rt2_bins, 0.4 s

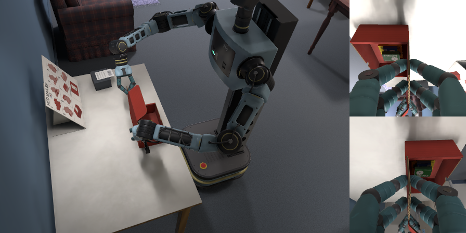R 532 -136 815, 0 55 -84, -100 4 3, 0, tips 19 -5 131, 19 7 131, -19 7 130, -19 -6 130. L 539 135 816, 1 -54 -84, 100 -2 2, 0, tips 19 8 130, 19 -5 130, -19 -5 131, -19 8 130. Base. Camera 675 833 1839, -24 -57 -79, -94 33 5

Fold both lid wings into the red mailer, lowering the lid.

0 117 129 128 128 120 59 254 128 128 128 128 127 127 128 128 128 128 128 128 118 126 127 126 127 197 255 128 128 128 128 128 128 128 128 128 128 128 128 128 128 128
